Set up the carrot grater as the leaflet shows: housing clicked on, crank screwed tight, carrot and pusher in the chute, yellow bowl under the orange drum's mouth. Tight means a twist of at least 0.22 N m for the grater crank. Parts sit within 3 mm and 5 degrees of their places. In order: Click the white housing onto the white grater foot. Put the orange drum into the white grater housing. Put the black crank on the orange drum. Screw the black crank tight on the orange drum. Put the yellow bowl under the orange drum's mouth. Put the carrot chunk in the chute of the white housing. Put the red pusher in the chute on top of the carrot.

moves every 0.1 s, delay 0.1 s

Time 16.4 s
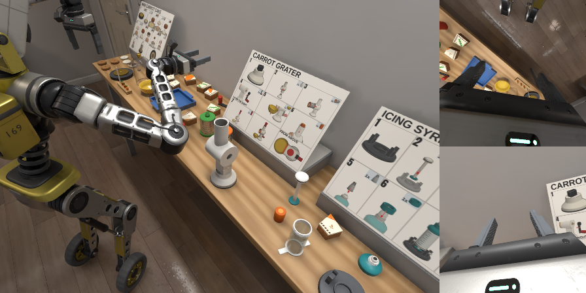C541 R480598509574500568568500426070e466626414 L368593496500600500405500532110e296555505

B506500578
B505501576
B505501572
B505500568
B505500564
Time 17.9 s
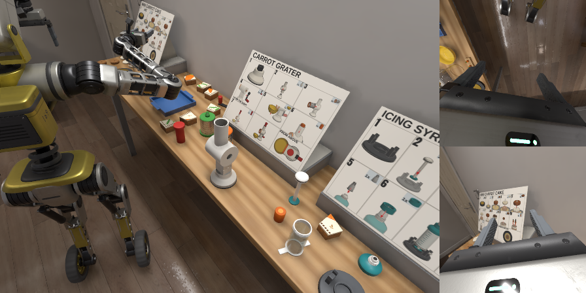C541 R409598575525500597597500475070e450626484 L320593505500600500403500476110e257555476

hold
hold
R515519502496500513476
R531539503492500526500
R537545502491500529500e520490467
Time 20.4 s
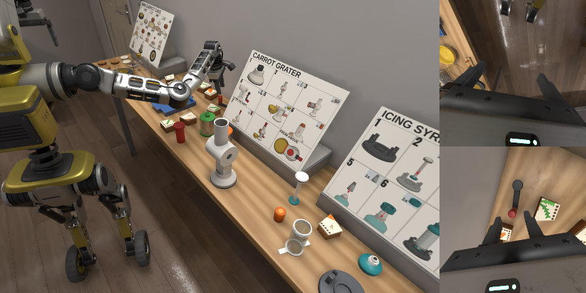C541 R507654521519598505464512408046e463616457 L321593505500600500403500476110e257555476

R527512479485515496500
R516506488491509497500
R507502495
R502500498499501499500
R501500499
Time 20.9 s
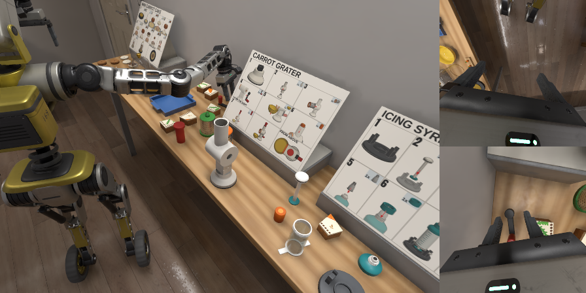C541 R515658515522597487450500413046e464610462 L321593505500600500403500476110e257555476

hold
hold
R504511505499492497500e500497499
R507523510498485495500
R505529508498488497500
R502530504500494499500
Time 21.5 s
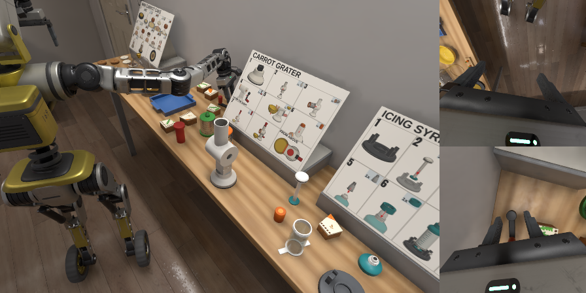C541 R517665517528595488462500408046e464608463 L321593505500600500403500476110e257555476

R501524501
R500515500
R500507501500500500500
R500503500500500500460
R500500500500500500460
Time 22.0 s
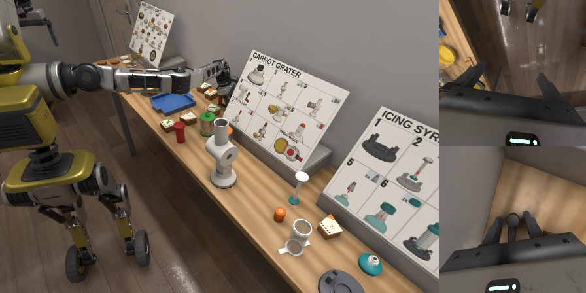C541 R517674518529595489465500406045e463609464 L321593505500600500403500476110e257555476

R500499500500500500469
hold
hold
hold
R498486501501499499500
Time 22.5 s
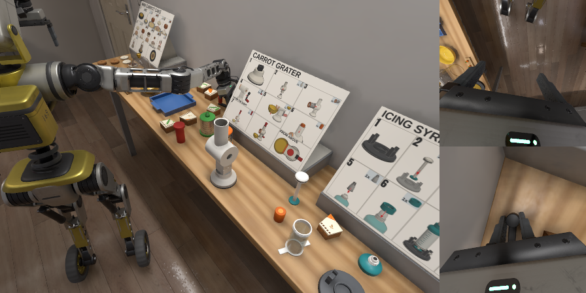C541 R517674518529595489465500406026e463609464 L321593505500600500403500476110e257555476

R496472501502498498500
R496466500502498498500
R492461502504496497500
R487455504505494495500
R482453506507493493500
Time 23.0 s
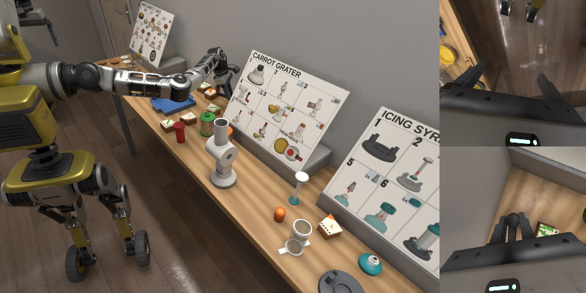C541 R513654519535594498472509404026e464614456 L321593505500600500403500476110e257555476

R477455510508493492500
R472459514508492492500
R469463517507492493500
R466465519507492493500e501496501
R464467521508492493500e502492503
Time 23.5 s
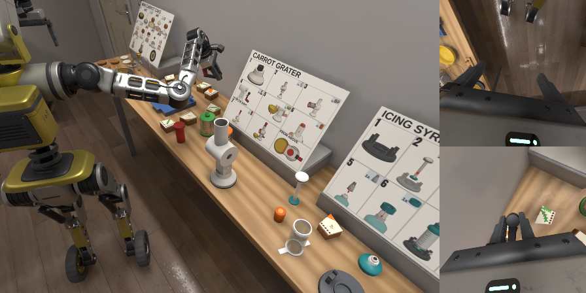C541 R498631527547586518489527404026e464616453 L321593505500600500403500476110e257555476

R462470522508492493500e501493506
R461472524508492493500
R460474525508491493500
R460477525508491493500
R459478526509492493500
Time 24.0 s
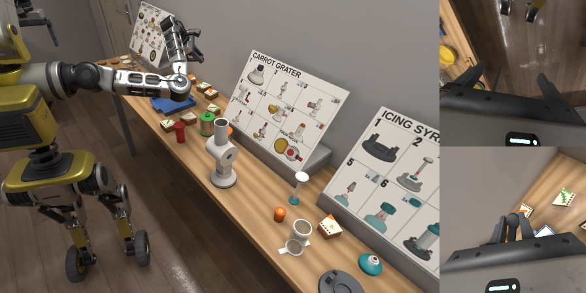C541 R476616540555574539509542409026e464610458 L321593505500600500403500476110e257555476

R458479526508492493500
R458480526508492493500
R458481527508491493500
R457482527508491493500
R459484526508492493500
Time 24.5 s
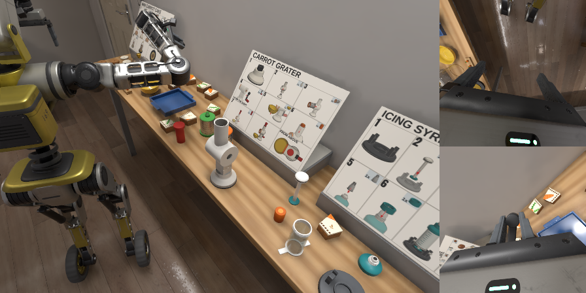C541 R452605554556558558529553420026e463597469 L321593505500600500403500476110e257555476

R473491517505495496500
R491497506502498499500
hold
hold
hold
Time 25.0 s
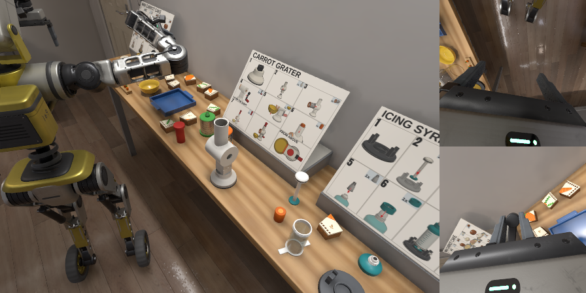C541 R445602559556553564534555424026e462592472 L321593505500600500403500476110e257555476

hold
B499500499
B494500498
B487500497
B479500495
B472500492
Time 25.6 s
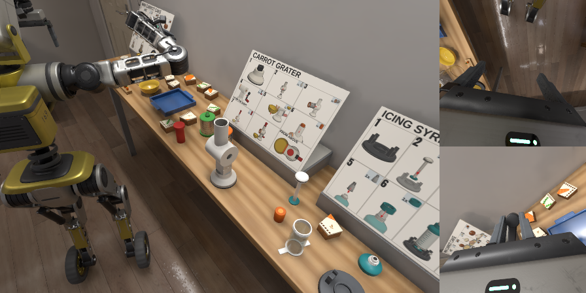C541 R447602555556553563534555424026e463592466 L322593501500600500403500477110e258555471

R500500499 B465500490
B459501488
B453501487
B448501486
B444501484
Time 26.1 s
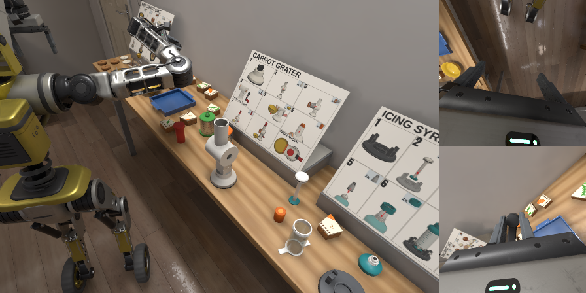C541 R458602528559553561530555422026e470592437 L330593480500600500402500481110e266555452

B440501483
B436501482
B433501481
B432501481
B431501481
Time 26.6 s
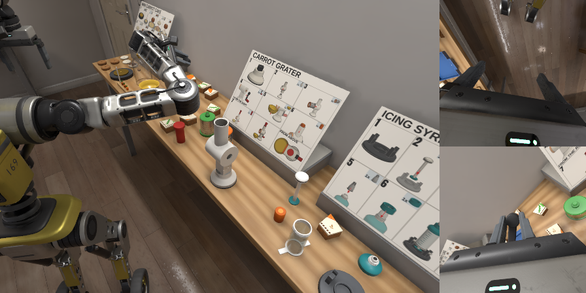C541 R472602485563553557525555420026e479592392 L342593446500600500401500488110e276555422

B430501481
R500499499 B430501480
B432501481
R500500500 B434501481
B437501482
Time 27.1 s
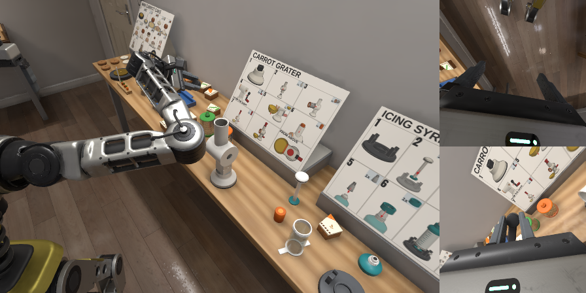C541 R485602437567553552519555419026e484592344 L352592408500600500400500495110e284555389

B440501483
R499500501 B444501485
B448501486
B454501487
B460500488
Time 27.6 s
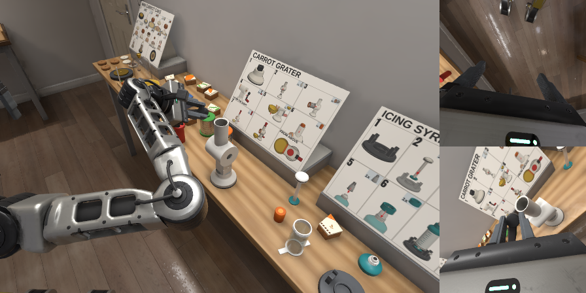C541 R491602397570553548514555418026e485592306 L357592376500600500400500501110e288555363

B466500490
B473500493
B480500495
B487500496
hold
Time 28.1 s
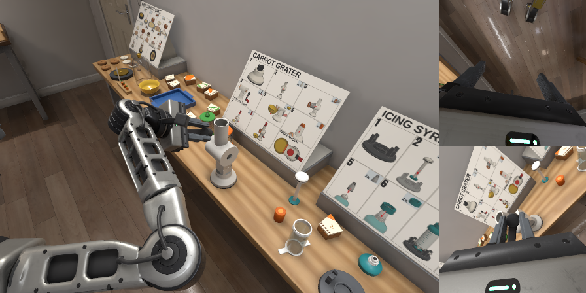C541 R494602377571553545511555417026e485592289 L359592360500600500400500505110e290555351

B502500496
B508500488
B515500476
R502501499 L501500500 B521499466
B527499456
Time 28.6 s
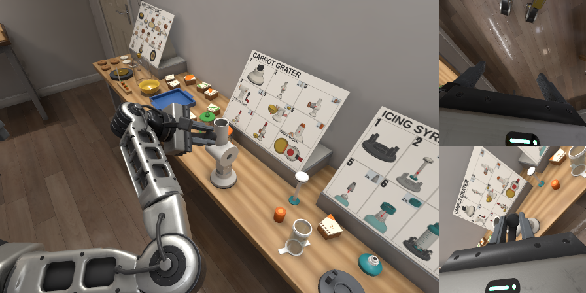C541 R500602373574553541507555417026e487592286 L364592364500600500400500510110e296555361

B532499448
R500500500 B537498441
B541497434
L502500500 B544497429
B546497426
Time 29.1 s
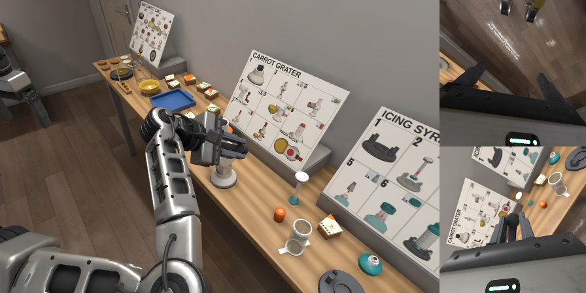C541 R522602358581553524488555417026e489592275 L387592380500600500405500532110e322555393

R500500499500501500500 B547497424
B548496422
B548496423
B546497426
B543497430
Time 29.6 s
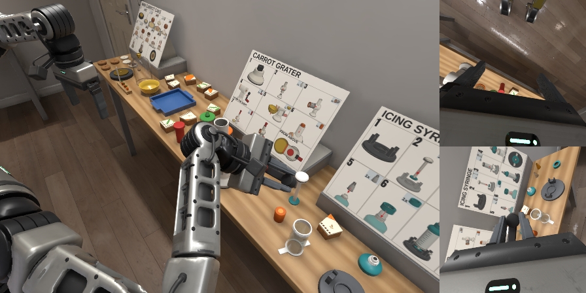C541 R544603331585553499464555425026e488592262 L422592392500600500419500558110e363555424

L499500500 B540498435
B537498441
B532498449
R500499501 B527499457
B520500467
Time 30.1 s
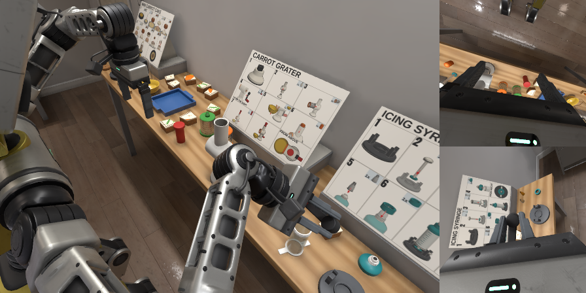C541 R555603307582553479448555435026e486592253 L451593394500600500434500575110e398555438

B514500477
B508500487
R500500501500499500500 L499500500
hold
hold
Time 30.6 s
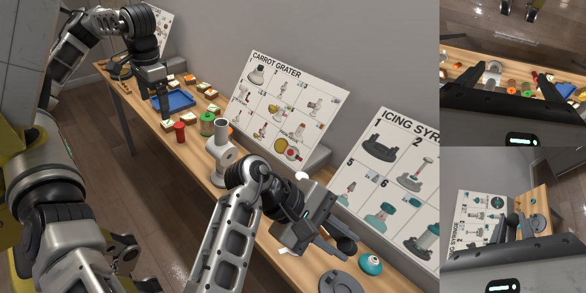C541 R557602301581553475444555438026e485592251 L458593393500600500439500579110e406555440

hold
hold
L509502507487497498476
L518503513474494496500
L522505518470492496500
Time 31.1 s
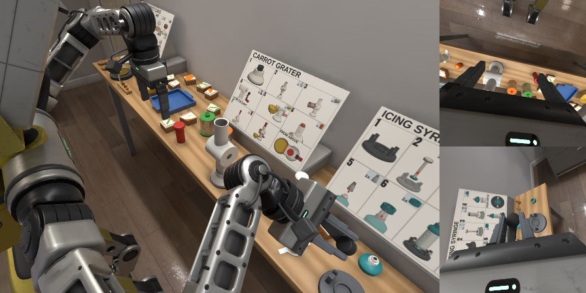C541 R557602300581553475444555438026e485592251 L460593395503599486437512576087e404562446

L522505517471490497500
L522506515472489497500
L522507516472488497500
L521509517472486497500e485533518
L521509517473484498500e485532515
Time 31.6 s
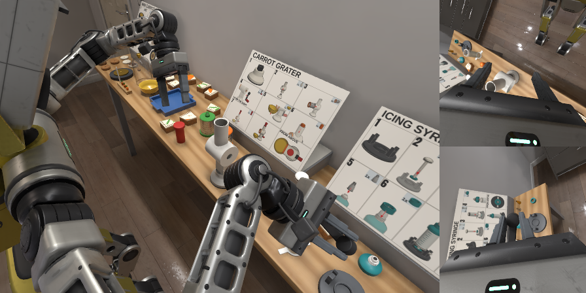C541 R557602301581553475444555438026e485592251 L473596404517577438426551544086e397581459

L521509517475483499500
L522509518475482499500
L521510518476481499500
L521512519477480500500
L521512519477479501500
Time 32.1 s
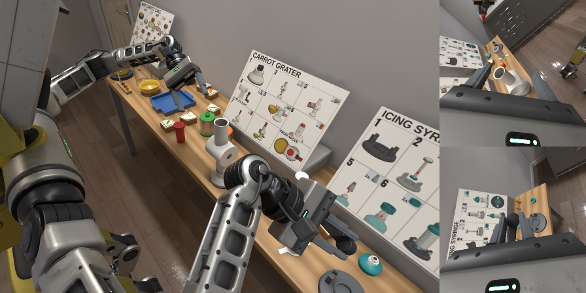C541 R557602301581553475444555438026e485592251 L484602414544541420422561488086e390599464

L520513519478478502500
L519515520480477502500
L519516521481476502500
L519517521482475503500
L518518520482475504500
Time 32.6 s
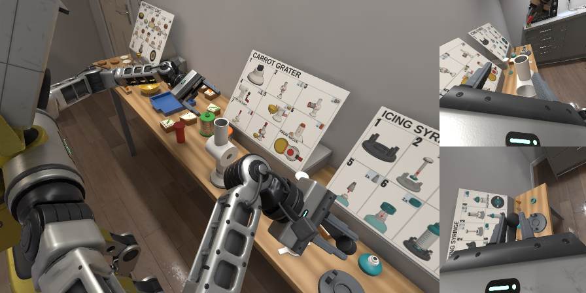C541 R557602301581553475444555438026e485592251 L495610426576513436438543435086e381612464

L517521521484474504500
L516522521485473505500
L515523520486473505500
L513523519488472506500e510477502
L511525519489472507500e519476499
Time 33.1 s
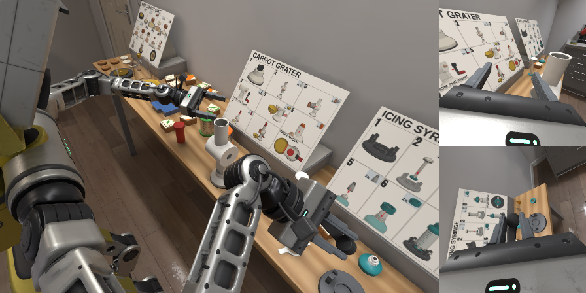C541 R557602301581553475444555438026e485592251 L504622437597507478477514404086e382609465

L509528519490471508500e523483496
L507529518492471508500
L505531516494471509500
L504531514494471510500
L502531511495472511500
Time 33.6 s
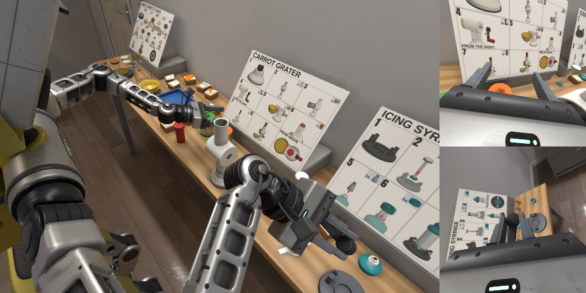C541 R557602301581553475444555438026e485592251 L508638446593523529531498405086e397606460

L500525508497476509500
L498519505498482507500
L499511503499490504500
L500504501500496502500
hold
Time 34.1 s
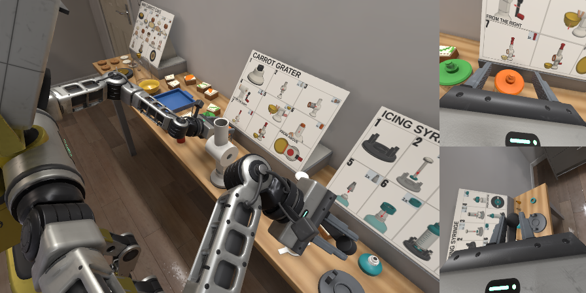C541 R557602301581553475444555438026e485592251 L508649450575536556560500420086e407609454

hold
hold
L500518500
L500537500
L500542499
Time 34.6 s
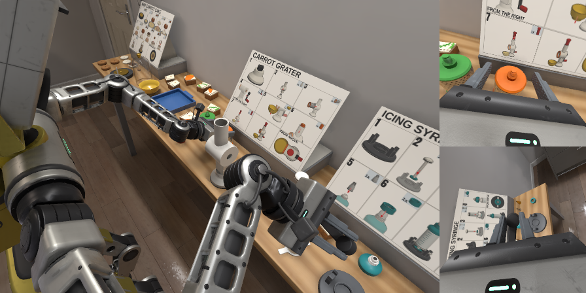C541 R557602301581553475444555438026e485592251 L508657450574536557561500421086e408613452

L500536499
L499527500e504512493
L499517500
L500508499
L500503500500500500460
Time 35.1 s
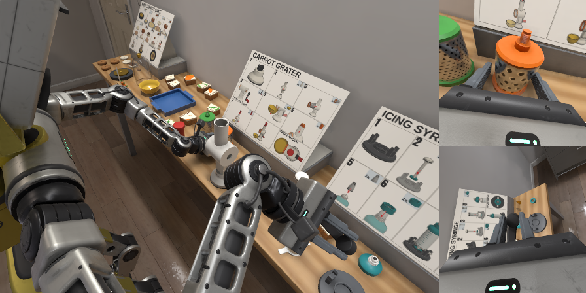C541 R557602301581553475444555438026e485592251 L508670449574536557561500420086e409620449

L500500500500500500460
L500499500500500500460
L500499500500500500490
L500499500500500500490
L500499501500499500490
hold
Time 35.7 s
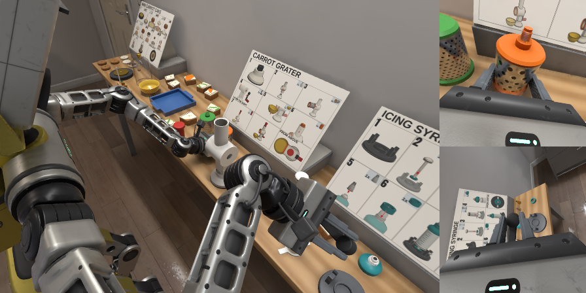C541 R557602301581553475444555438026e485592251 L508670449574536557561500421067e409620449

L500500500
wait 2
R511498503509494492500 L499477500504502504500
R521496505517487484500 L498453500508503509500
R523495506520485482500 L497444499512503514500
R522495509522484483500 L495446498516504518500
